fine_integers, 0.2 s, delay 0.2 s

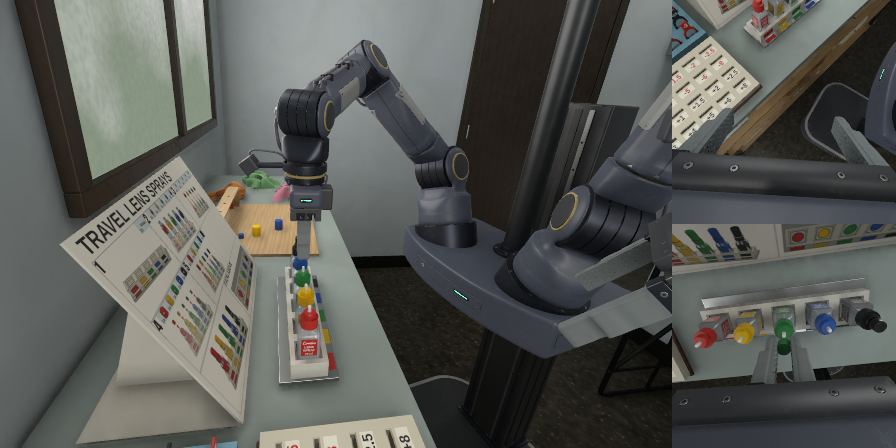R 514 9 151, 0 0 -100, -26 -97 0, 14. L 336 352 234, 27 -52 -81, -89 -46 0, 110. Base. Camera 678 508 410, -38 -85 -37, -92 39 6
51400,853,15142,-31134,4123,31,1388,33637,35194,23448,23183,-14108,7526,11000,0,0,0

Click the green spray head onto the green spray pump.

51343,793,14911,-31125,4099,20,795,33637,35186,23414,23177,-14131,7538,11000,18,-6,-2
